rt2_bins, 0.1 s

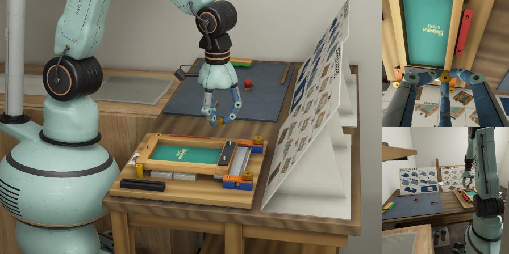R 119 -376 122, 1 1 -100, 98 18 1, 20, tips 0 -18 146, 15 9 146, -16 9 146. Base. Camera -911 -1355 766, 63 65 -42, 71 -70 -3

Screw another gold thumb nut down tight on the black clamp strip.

0 115 113 127 128 128 145 246 128 128 128 128 128 128 128 128 128 128 128 128
